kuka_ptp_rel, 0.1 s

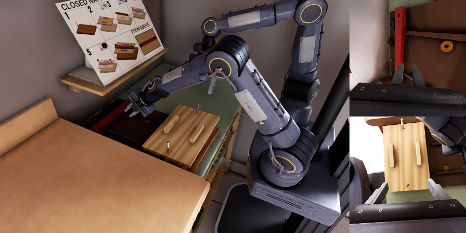R joints -68 37 -55 91 38 68 -84, 430 49 215, 1 43 -90, 100 -2 0, 95. L joints -14 44 -11 86 -59 15 -37, 684 166 88, 69 0 -73, -73 2 -69, 20. Torso joints 437. Base. Camera 161 797 680, 35 -71 -61, -89 -45 1

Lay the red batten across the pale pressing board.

R: PTP_REL {A1 0.05, A2 0.01, A3 0.01, A4 -0.02, A5 0.01, A6 0.02, A7 -0.03}
L: PTP_REL {A1 -2.98, A2 1.71, A3 -5.26, A4 -0.11, A5 -2.38, A6 -4.16, A7 4.72}
L: GRIP(13.7)
